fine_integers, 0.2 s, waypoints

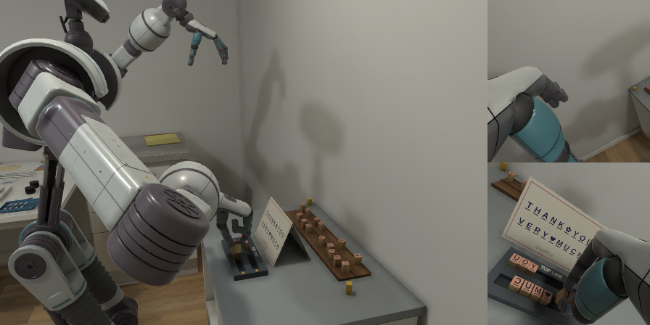R 455 -157 81, 2 -1 -100, 100 -7 2, 4, tips 21 40 153, 24 73 155, 9 55 79. L 480 462 584, 0 0 -100, -100 0 0, 119, tips 21 14 152, 30 -130 154, 6 -130 154. Base. Camera 278 -1092 619, 20 93 -30, 97 -22 -3
45456,-15700,8055,22803,21286,178,351,2103,4016,15303,2413,7277,15477,879,5536,7883,48026,46247,58351,22176,-22213,38,11900,2136,1352,15193,2992,-12959,15360,575,-13010,15448,0,0,0

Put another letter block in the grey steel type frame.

45455,-15699,7855,22818,21285,176,0,2287,5229,14988,2599,6082,15090,878,5544,7882,48016,46232,58365,22178,-22216,37,11900,2137,1352,15193,2992,-12959,15360,575,-13010,15448,-10,-19,0
